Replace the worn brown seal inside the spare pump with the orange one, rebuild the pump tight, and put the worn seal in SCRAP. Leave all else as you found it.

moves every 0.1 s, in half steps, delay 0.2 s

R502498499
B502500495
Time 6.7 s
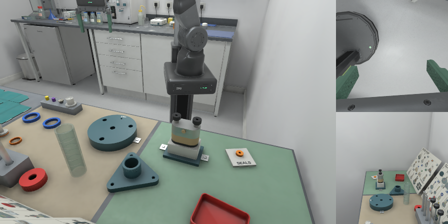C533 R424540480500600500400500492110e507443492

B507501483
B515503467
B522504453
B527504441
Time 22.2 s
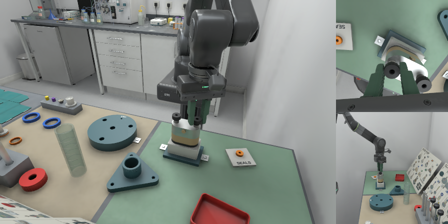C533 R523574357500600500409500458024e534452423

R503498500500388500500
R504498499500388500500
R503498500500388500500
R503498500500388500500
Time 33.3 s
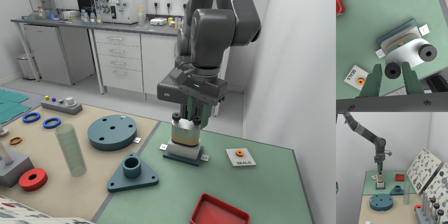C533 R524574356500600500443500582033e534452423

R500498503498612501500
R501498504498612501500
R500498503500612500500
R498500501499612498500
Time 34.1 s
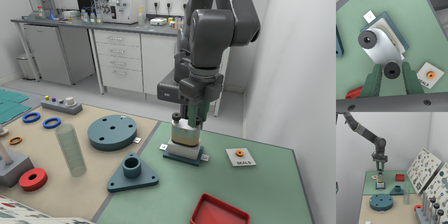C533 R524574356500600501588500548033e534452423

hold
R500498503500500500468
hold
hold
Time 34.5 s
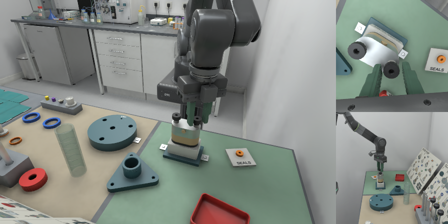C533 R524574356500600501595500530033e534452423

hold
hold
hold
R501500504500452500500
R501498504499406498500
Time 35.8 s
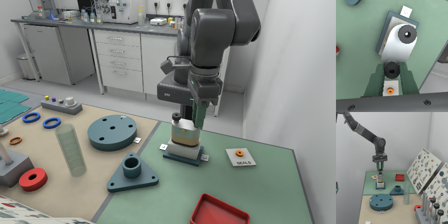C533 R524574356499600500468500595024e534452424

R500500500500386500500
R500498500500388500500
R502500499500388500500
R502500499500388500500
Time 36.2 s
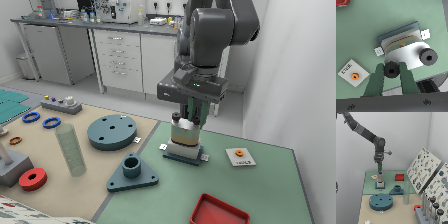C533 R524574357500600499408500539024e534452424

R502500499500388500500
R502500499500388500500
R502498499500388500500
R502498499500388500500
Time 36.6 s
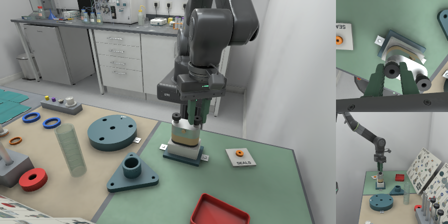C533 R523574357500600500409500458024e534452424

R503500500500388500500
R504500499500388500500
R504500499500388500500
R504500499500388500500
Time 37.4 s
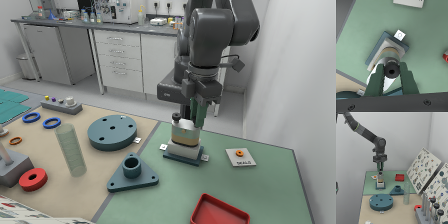C533 R523573356500600500551500414024e534452423

R504500502502388499500
R503500503502396499510
R503500503500434500509
R503500503500476500500
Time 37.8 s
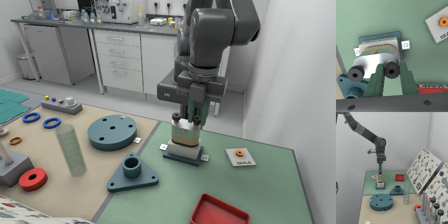C533 R523573356500600500598500479024e534452423

hold
hold
hold
hold
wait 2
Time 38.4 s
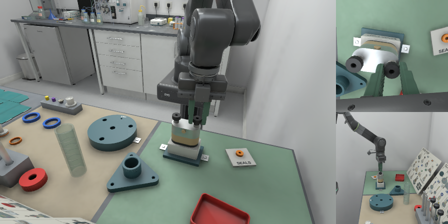C533 R523573356500600500599500489024e534452423

hold
R500498503500508500500
R500498503500546500500
R500498503500588500500
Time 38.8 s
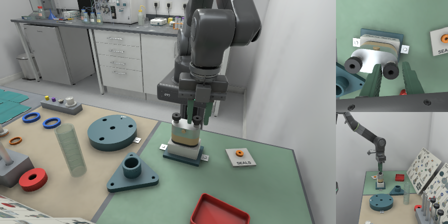C533 R524574356500600500599500489033e534452423

R498498501499608498500
R498498501500612500500
R500498503500612500500
R501500502498612501500
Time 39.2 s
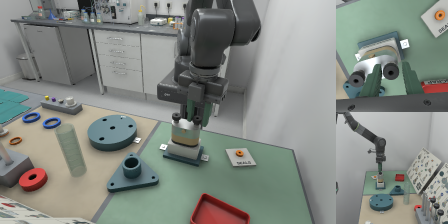C533 R524573356501600500573500431033e534452423

R500498503498612501500
R500498503500612500500
R498498501500612500500
R498500501500612500500
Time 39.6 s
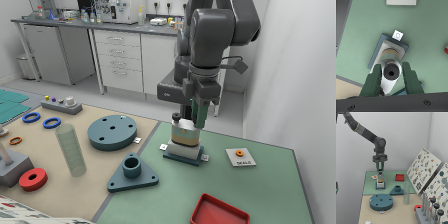C533 R524573356500600500498500400033e534452424

R500500503500612500500
R500498503500614500500
R501498502500614500500
R501498502500612500500
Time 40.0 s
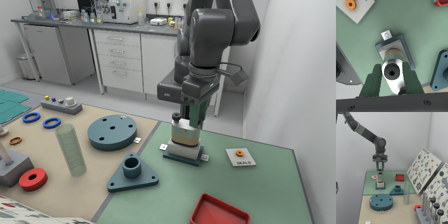C533 R524574356500600500424500435033e534452424

R500498503500612500500
R498498501498612501500
R498500501498612501500
R500500503500612500500
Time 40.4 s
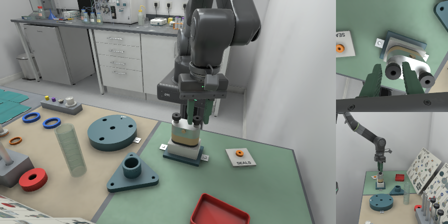C533 R524573356500600500401500513033e534452424

R500498503500612500500
R500498503500612500500
R500498503500612500500
R500498503498612501500
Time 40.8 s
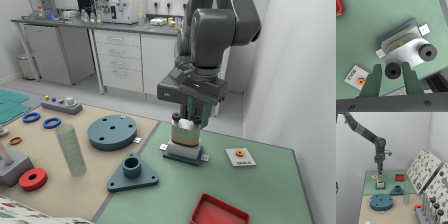C533 R524573356499600500443500582033e534452423

R500498503498612501500
R500500503500612500500
R498500501499612498500
R498498501498612501500
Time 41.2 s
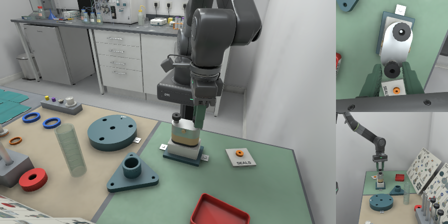C533 R524573356499600500523500597033e534452423

R500498503498612501500
R500498503500604500500
R500498503500566500500
R500498503500524500500
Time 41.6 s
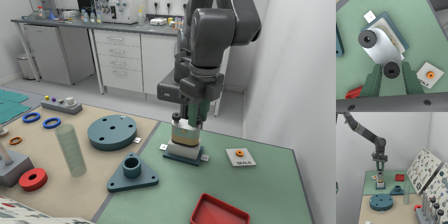C533 R524574356500600500588500548033e534452423

R500500503
R500500503500500500468
hold
hold
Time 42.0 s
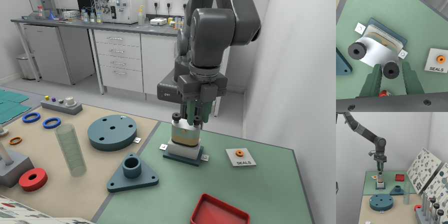C533 R524574356500600501595500530033e534452423

hold
R498498501
hold
hold
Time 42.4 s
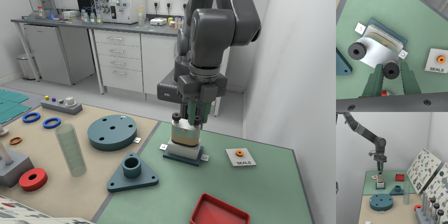C533 R523574356500600501595500530024e534452423

hold
R501498502499454498500
R501498502499410498500
R501498502500394500500
R501498502500394500500
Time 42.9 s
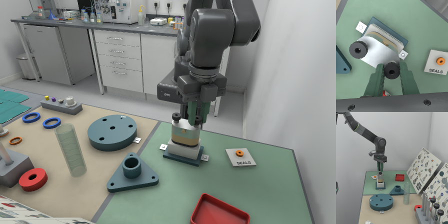C533 R524574356500600500586500551024e534452423

R501498502502392499500
R501498502502392499500
R501498502502392499500
R501498502502392499500
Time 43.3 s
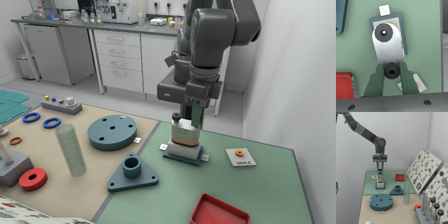C533 R524574356499600500523500597024e534452423

R501498502502392499500
R501498502502392499500
R501496502502392499500
R500496500502392499500
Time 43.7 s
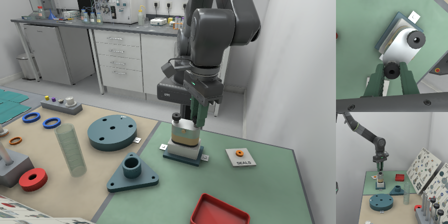C533 R524574356499600500446500584024e534452424

R500496500500394500500
R502496499500394500500
R503494500500392500500
R503494500500392500500
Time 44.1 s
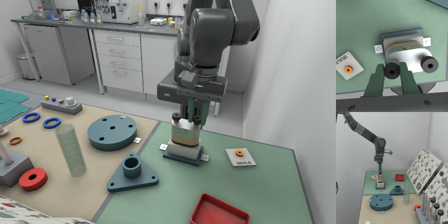C533 R523573357500600500402500520024e534452424

R503494500500392500500
R503494500500392500500
R503494500500392500500
R503496500499400498500
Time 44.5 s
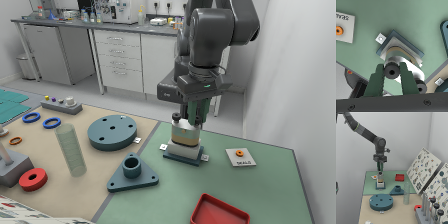C533 R523573356500600500418500443024e534452424

R501496502499438498500
R497498503500478500500
R498498501500496500500
hold
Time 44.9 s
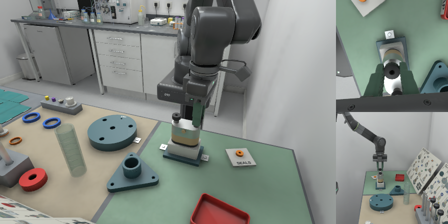C533 R524573356500600500462500407024e534452424

hold
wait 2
R498498504
R500498506
hold
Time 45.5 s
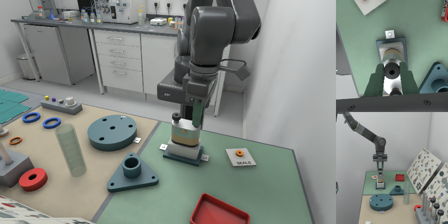C533 R524573356500600500463500407024e534452424

R500498503
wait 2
R500476503500516500500
R505458506500532500500
R524474519500538500500
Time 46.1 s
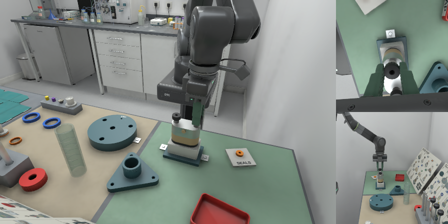C533 R524572357500600500461500408024e534451425

R544504531500540500500
R560534541500540500500
R568556547500538500500
R567572546500538500500
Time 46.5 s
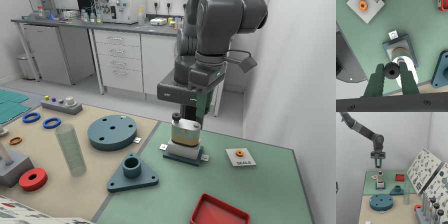C533 R530569361500600499436500423024e537449430

R560580541500540500500
R548588533499540498500
R535594523499538498500
R519584513500538497500
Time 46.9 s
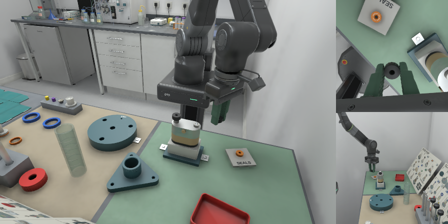C533 R544585370499600500417499444024e546453423

R505568506499536498500
R500542503500522500500
R500522503500508500510
R498508501
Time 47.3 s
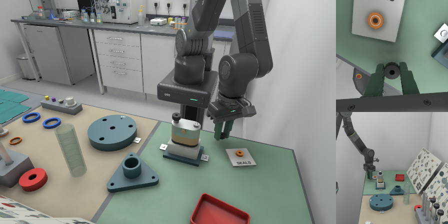C533 R548603372500600500405500469024e551461413

hold
hold
hold
hold
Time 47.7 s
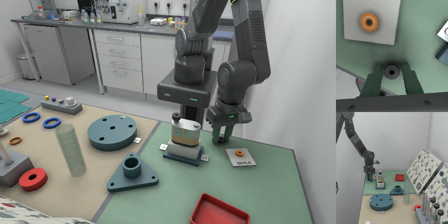C533 R548604372500600500405500470034e551462411

R498472501500516500500
R496442501500532500500
R482418500500538500500
R464408494500540500500
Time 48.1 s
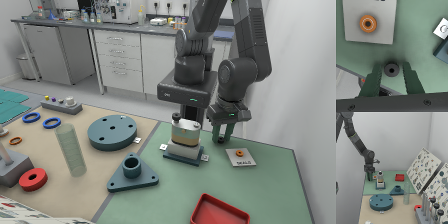C533 R548599372500600500402500481034e550459416

R447410487500540500500
R433420483500538500500
R421430480500538500500
R414438478500538500500
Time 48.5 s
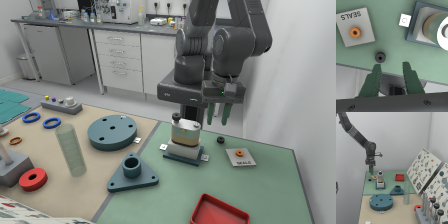C533 R537580369500600500401500510034e540450428

R413444477500538500500
R413450477501540502500
R421470480500540503500
R437494485498538501500
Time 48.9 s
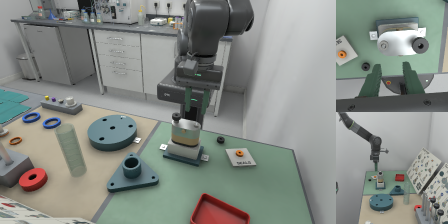C533 R519568364500600500408500539034e531448432

R464522491500538500500
R487540497500536500500
R500538500500522503500
R501522502
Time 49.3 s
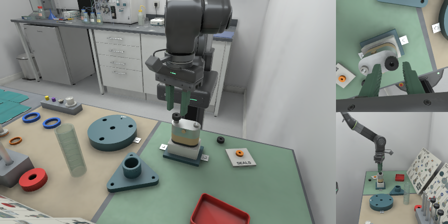C533 R510571361500600500423500563034e528450427

R500508503500500500500
R500502503
hold
R501498502500500500466
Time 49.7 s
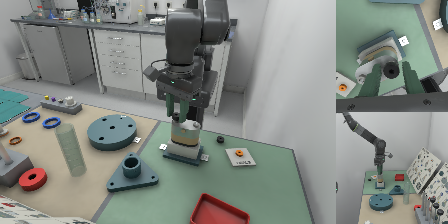C533 R510574361500600500425500566034e528451425

hold
hold
hold
hold
hold
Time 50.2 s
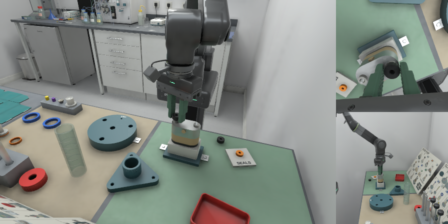C533 R510574361500600500425500566024e528451425

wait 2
R500498503500456500500
R500498503499410498500
R500498503499392498500
R500498503500392500500
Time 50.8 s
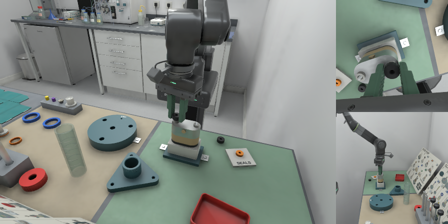C533 R510574361500600500408500539024e528451425

R500498503500392500500
R501498502500392500500
R501498502500392500500
R501498502500392500500
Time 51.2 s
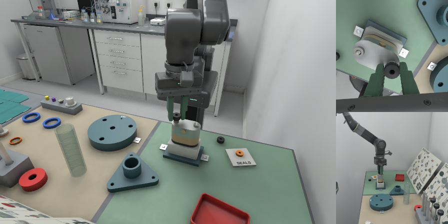C533 R510574361500600500408500460024e528451425

R501498502502392499500
R501498502502392499500
R501498502502392499500
R503498503502392499500
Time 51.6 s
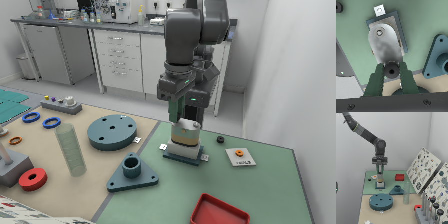C533 R510574361500600500465500406024e528451425

R503498503502392499500
R501498504502392499500
R501498504502392499500
R501498504502392499500
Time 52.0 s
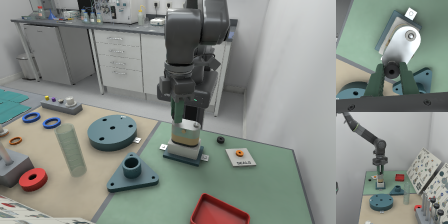C533 R510574361500600500544500410024e528451425

R501498504502392499500
R501498504502400499510
R501498504500438500509
R501498504500478500500
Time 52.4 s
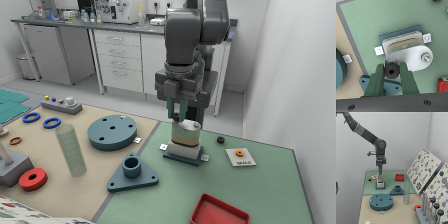C533 R510574361500600500594500467024e528451425

hold
hold
hold
R498500501500508500500
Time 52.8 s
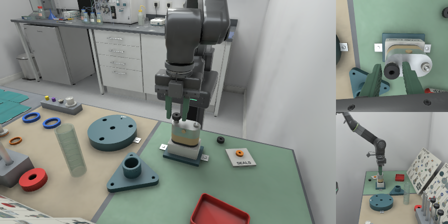C533 R510574361500600500597500477033e528451425

R500500503500546500500
R501498502500588500500
R501498502500608500500
R500498503500612500500
R500500503500612500500
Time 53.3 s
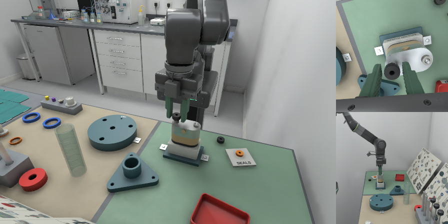C533 R510574361500600500578500438033e528451425

R500498503500612500500
R498498501500612500500
R498498501500612500500
R501500502500612500500
